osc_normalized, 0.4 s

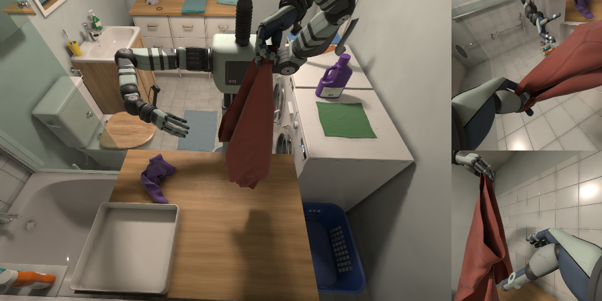R 502 -196 1291, -1 91 -42, 82 25 51, 81, tips 13 -11 103, 17 86 105, 3 89 105, -11 90 102. L 525 50 1544, 86 9 -50, -10 99 0, 0, tips 20 -59 93, 16 -70 108, 5 -28 99, -10 -56 103. Base. Camera 983 -41 1821, -58 -2 -81, -4 100 0

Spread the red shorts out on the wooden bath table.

[0.048, 0.090, 0.002, -0.034, 0.017, 0.050, -1.00, 0.000, 0.000, 0.000, 0.000, 0.000, 0.000, 0.000, 0.000, 0.000, 0.000, 0.000, 0.000, 0.000, 0.000, 0.000, 0.000, 0.000, 0.000, 1.00, 0.000, 0.000, 0.000, 0.000, 0.000, 0.000, 0.000, 0.000, 0.000, 0.000, 0.000, 0.000, 0.000, 0.000, 0.000]
